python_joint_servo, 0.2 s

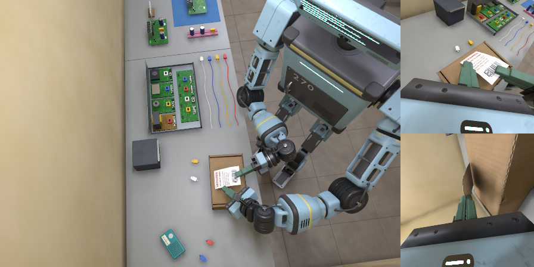R joints 40 -2 -66 95 -53 -95 -9, 479 -5 131, 90 -35 -26, -21 19 -96, 0. L joints 65 15 -45 68 -90 71 -64, 560 2 137, -1 -82 -57, -100 2 0, 0. Torso joints 485. Base. Camera 770 141 1222, -26 -32 -91, -72 69 -4
right.servo_j([0.692, -0.032, -1.150, 1.651, -0.929, -1.666, -0.154])
right.gripper.move(0.000)
left.servo_j([1.129, 0.268, -0.779, 1.182, -1.576, 1.231, -1.116])
left.gripper.move(0.000)
torso.move(0.485)
base.move(0.000, 0.000, 0.000)

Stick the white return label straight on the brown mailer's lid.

right.servo_j([0.682, -0.033, -1.155, 1.629, -0.936, -1.654, -0.132])
left.servo_j([1.118, 0.249, -0.793, 1.185, -1.593, 1.207, -1.105])
